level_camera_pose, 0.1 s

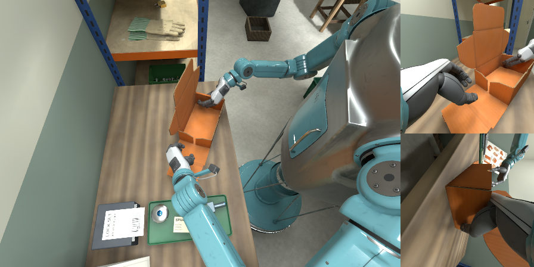R 25 654 534, -72 66 21, -32 -5 -95, 5, tips 12 35 123, 21 55 123, 4 55 124. L -35 604 265, 26 79 55, 77 18 -62, 30, tips 15 -24 125, 21 -69 125, 4 -69 126. Base. Camera 684, 2 87 49, 100 -2 0
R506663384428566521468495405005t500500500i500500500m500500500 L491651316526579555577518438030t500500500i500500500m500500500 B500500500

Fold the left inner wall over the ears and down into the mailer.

R506667383426564519470493405000t505512496i500498500m501496499 L490648313525585545561522424030t500500499m500500499
